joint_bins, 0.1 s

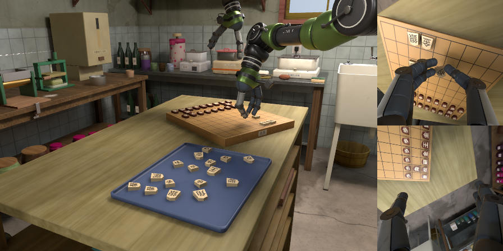R joints -1 55 31 5 -110 7, 745 -200 250, 26 0 -96, 96 -11 26, 126, tips 0 -75 146, 12 74 147, -12 74 147. L joints -28 15 71 -29 -90 -69, 519 19 74, 5 -21 -98, 19 96 -19, 14, tips 0 17 145, 12 -14 146, -12 -16 146. Torso joints 805. Base. Camera 81 911 349, 58 -75 -31, -79 -61 -1

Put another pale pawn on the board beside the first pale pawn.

128 128 128 128 128 128 255 128 128 128 128 128 128 128 128 128 126 131 123 129 137 114 0 128 128 128 128 128 128 128 128 128 128 128 128 128
